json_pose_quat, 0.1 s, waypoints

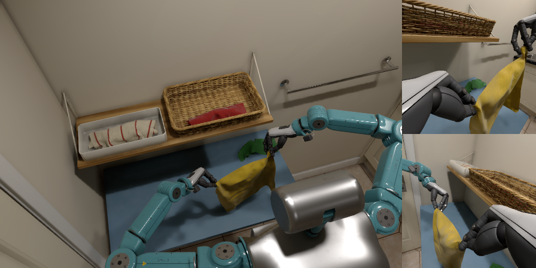R 406 -55 408, -32 36 -87, 73 68 1, 0, tips 9 50 121, 19 34 118, 2 55 129. L 391 172 310, -25 -69 -68, -94 34 1, 0, tips 13 -45 124, 22 -48 125, 4 -48 126. Base. Camera -164 346 1386, 60 -14 -79, -27 -96 -3
{"right": {"position": [0.406, -0.055, 0.408], "rotation": [0.228, -0.385, -0.888, -0.104], "gripper": 0.000, "thumb": [0.009, 0.050, 0.121], "index": [0.019, 0.034, 0.118], "middle": [0.002, 0.055, 0.129]}, "left": {"position": [0.391, 0.172, 0.310], "rotation": [0.329, 0.529, -0.749, 0.227], "gripper": 0.000, "thumb": [0.013, -0.045, 0.124], "index": [0.022, -0.048, 0.125], "middle": [0.004, -0.048, 0.126]}, "base": [0.000, 0.000, 0.000]}

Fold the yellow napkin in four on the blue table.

{"right": {"position": [0.414, -0.063, 0.388], "rotation": [0.227, -0.480, -0.837, -0.137], "thumb": [0.019, 0.078, 0.104], "index": [0.018, 0.023, 0.112], "middle": [0.006, 0.035, 0.117]}, "left": {"position": [0.401, 0.177, 0.322], "rotation": [0.274, 0.594, -0.726, 0.211], "thumb": [0.020, -0.080, 0.103], "index": [0.017, -0.023, 0.111], "middle": [0.006, -0.033, 0.117]}}
